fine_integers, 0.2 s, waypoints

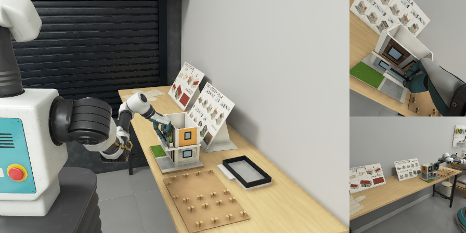R 606 -330 154, 0 -6 -100, 33 -94 5, 0, tips 15 39 124, 24 53 126, 7 53 126, -10 43 56, -22 42 51. Base. Camera -679 -411 788, 92 2 -38, 2 -100 0
60568,-33040,15404,30403,5235,-138,0,1494,3880,12428,2366,5293,12591,670,5265,12589,-1002,4343,5571,-2184,4170,5082,0,0,0

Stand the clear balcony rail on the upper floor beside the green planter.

60556,-33011,15399,30401,5234,-141,148,1492,3673,12432,2368,5492,12581,664,5463,12589,-1015,4371,5550,-2115,4085,5152,3,-5,-1
